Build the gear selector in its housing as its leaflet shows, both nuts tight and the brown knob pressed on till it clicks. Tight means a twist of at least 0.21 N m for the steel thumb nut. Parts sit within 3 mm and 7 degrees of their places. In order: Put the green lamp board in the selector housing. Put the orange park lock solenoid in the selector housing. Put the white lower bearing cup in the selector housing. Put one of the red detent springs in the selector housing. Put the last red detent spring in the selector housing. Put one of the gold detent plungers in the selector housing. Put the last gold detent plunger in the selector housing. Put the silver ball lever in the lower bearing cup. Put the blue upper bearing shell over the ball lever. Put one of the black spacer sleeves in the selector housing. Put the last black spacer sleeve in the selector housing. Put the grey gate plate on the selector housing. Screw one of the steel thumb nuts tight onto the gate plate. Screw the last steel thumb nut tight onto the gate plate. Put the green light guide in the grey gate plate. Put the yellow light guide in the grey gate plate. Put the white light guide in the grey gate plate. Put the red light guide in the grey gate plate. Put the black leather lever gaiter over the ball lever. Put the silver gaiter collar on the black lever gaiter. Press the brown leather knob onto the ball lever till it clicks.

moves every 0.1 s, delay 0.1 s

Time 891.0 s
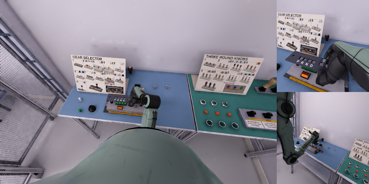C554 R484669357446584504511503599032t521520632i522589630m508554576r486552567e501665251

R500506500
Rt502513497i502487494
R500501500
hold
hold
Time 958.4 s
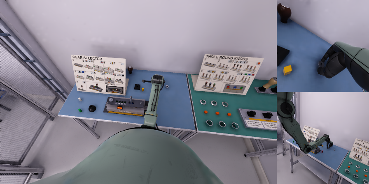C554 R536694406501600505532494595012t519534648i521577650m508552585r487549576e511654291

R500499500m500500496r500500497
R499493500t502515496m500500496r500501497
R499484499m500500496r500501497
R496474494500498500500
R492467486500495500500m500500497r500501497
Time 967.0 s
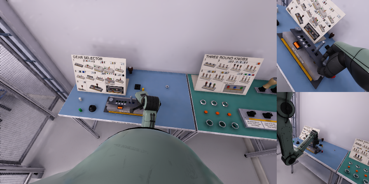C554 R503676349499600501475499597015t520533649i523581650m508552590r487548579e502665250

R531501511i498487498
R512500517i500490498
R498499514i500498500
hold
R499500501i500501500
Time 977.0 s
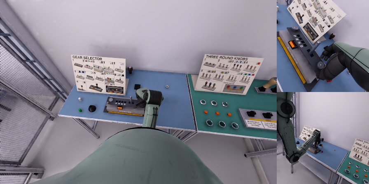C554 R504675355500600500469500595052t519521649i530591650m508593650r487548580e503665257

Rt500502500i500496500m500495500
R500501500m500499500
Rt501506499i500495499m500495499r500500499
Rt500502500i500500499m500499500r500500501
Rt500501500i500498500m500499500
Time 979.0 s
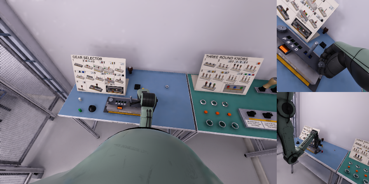C554 R504676355499600500500500600020t516535648i531573649m508574649r487548574e501665253

R501499500500527499500t509527491r500501497
R500499500500528499500t509528491i498488496m499486495r500501497
R500499500500528500500t510528491r500501497
R501500500500527500500m499486494r500501497
R501500500499527500500
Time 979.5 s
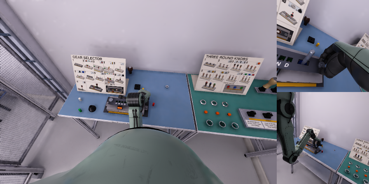C554 R504676354500600500550500587019t514535648i532572649m508574650r486550570e500665253

R500499501499518500500t513527491r500501498
R500500501500507500500
R500499500500502500500t516528490i496488495m499486493r500501499
hold
R499500502500501500500
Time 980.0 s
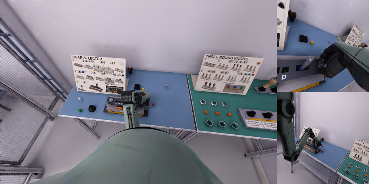C554 R504676354500600500567500574019t514536648i531574650m508573649r486551567e498665257

R498500502500511500500t515527491i497485495m499488495
R498499502499523500500
R498500502499519500500
R498500502500509500500t517528490m499489495
R498499502
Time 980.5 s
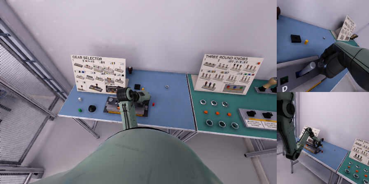C554 R504676354500600500582500558018t513536648i531574650m508572649r486551567e497664261

hold
Rt519528490i497484494
hold
R499500501500500500500
Rt520528490m500490496
R499500501
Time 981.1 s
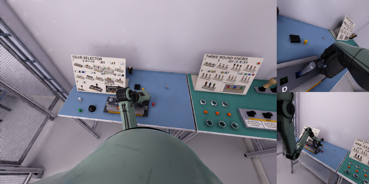C554 R504676354500600500583500556018t514536648i531574650m507571648r486551567e497664262

hold
R500500501500500500500i497482493m499492496
hold
R499500501t518528490m500494497
Ri496481493m500497499
hold
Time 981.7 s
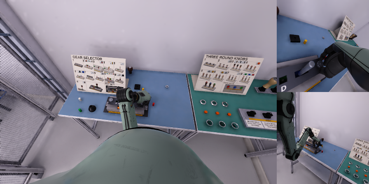C554 R505676353501600500582499557016t517536648i532576650m507567647r486551567e497664261

R498500503t510516496i497489497m500498500
R497500505500501501500t501501500i500499500m500499500
R497500505t500499500i500501500m500500499
R497500505m500500499
Rt502500500i500501500m500501500
Rt502500500i500502500m500501500
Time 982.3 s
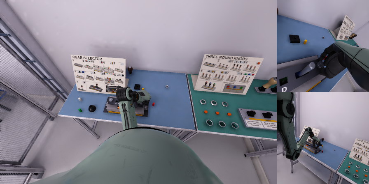C554 R504676354500600500583500556020t515534648i532577650m507568647r486551567e496664262

Rt503497500i500505500m500504500
Rt504493500i500507500m501514501r500498505
Rt504493500i499506500m502517501r500499506
Rt502496501m502514502r500500508
Rt501500500m501504501r500499507
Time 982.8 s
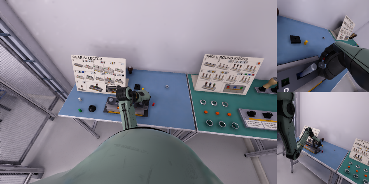C554 R504676355500600500583500556037t519527648i532583650m507582648r487550571e497664262

Rt500502500m500499501r500499506
Rm500497500r500498504
hold
R500495500
R500485500
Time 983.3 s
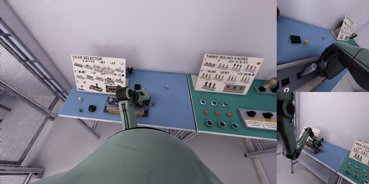C554 R504676355500600500583500556039t520527648i531585650m508585650r487548579e497664262

R500482500
R500490500499500500500
hold
hold
hold
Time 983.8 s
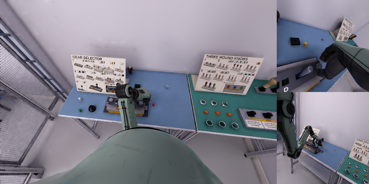C554 R504671355500600500583500556038t520527648i531585650m508585650r487548580e496663266

Rt500497501i499505501m499496498
Rt499485502i496518502m498481486
Rt500473502i495527502m498472467
Rt500469500i492529499m500473449
Rt501476498i493523496m501489459
Rt500484497i494513496m501497480
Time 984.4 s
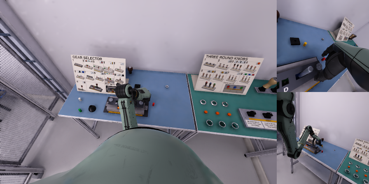C554 R504671355500600500583500556063t519502651i526612652m506556615r487548580e496663266

Rm501499493
Rt500497499m500499495
R500499501t500502500i500499500
R503493506501498499500t500506501i500496501
R506487513503494498500t500509501i500493501
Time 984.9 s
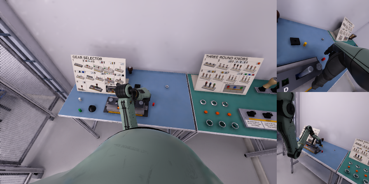C554 R504671355500600500583500556082t520487648i520625648m508552591r487548580e496663266

R506487519506488496500t500510501i500491501
R505490521509482494500t500511500i500490500
R504493522510478493500t500511500i500490500
R502495523510476493500t500511500i500490500
R497496525508475493500t500511500i500489500
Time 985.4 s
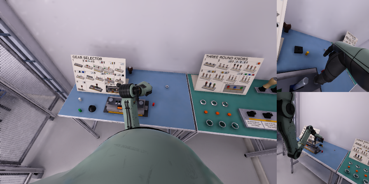C554 R507665364506599510568488572062t520502649i520612650m507553590r487548580e497663265

R492496526505474493500t500511500i500489500
R484497525503474491500t500510500i500489500
R475498522501475490500t500509500i500489500
R463499517498476489500t500509500i500489500
R452500511497478488500t500509500i500489500
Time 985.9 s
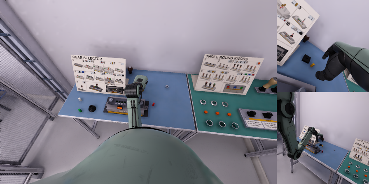C554 R501662379514596524520474594035t520519649i520593650m507553590r487548580e498663266

R444501504497482488500t500509500i500489500
R441502498497485489500t500499500i499500500
R440502492497488491500t500504499i500495499m500500499r500500499
R442503487498491493500t500501500i500498500m501500500r500501500
R443502485498493494500t500504500i500496500
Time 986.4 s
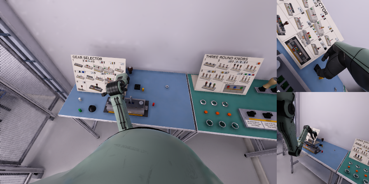C554 R472663381527593524483480597022t520527649i520583650m508553589r487548579e491662271

R444503483498494494500t500504500m500500501r500500501
R444503482499495495500i500497499m499500500r500499500
R445503481499496496500t500501500i500500501m499500500
R446503479499496496500t500501500i500499500
R446503478499496497500t500506499i501495499m500500499r500501498
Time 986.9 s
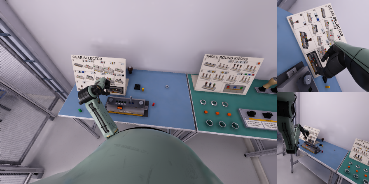C554 R441664371535590525471485595014t520532649i520579650m508552589r487548580e479660272

R446504477499497497500t500501500i500499500m500500501r500501500
R447504477499497497500m500500501r500500501
R447505476499497497500
R448505475499497498500
R448506475500498498500
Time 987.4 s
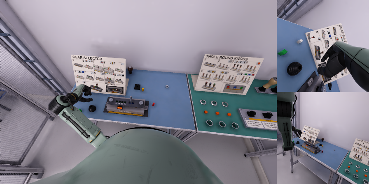C554 R411667359541588526465488593013t520534649i521579650m508552590r487548580e465656271

R450509475500498498500
R462518481
R478526489499499500500
R491528496
R498523499
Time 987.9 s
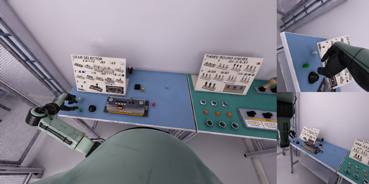C554 R389675348543586527462490592013t520534649i521579650m508552590r487548580e454651269

R501514500
R500506500
hold
hold
R501500500
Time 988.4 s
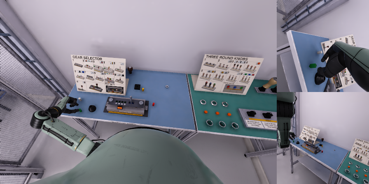C554 R388682347543586527462490592013t520534649i521579650m508552590r487548580e454651268

hold
hold
hold
R501506499500498499500
R501513498500496499500
